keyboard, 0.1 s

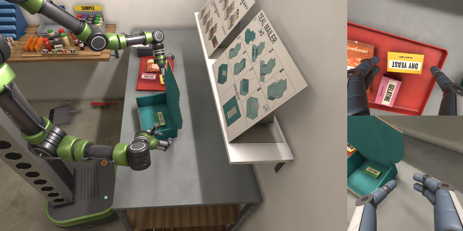R -25 810 549, 55 64 53, 69 0 -72, 34, tips 0 -26 146, 12 25 146, -12 25 147. L -42 932 1109, 14 99 2, 16 0 -99, 108, tips 0 63 145, 12 -61 147, -12 -61 147. Base. Camera 1806, 2 77 64, 100 -2 0

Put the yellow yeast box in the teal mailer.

-
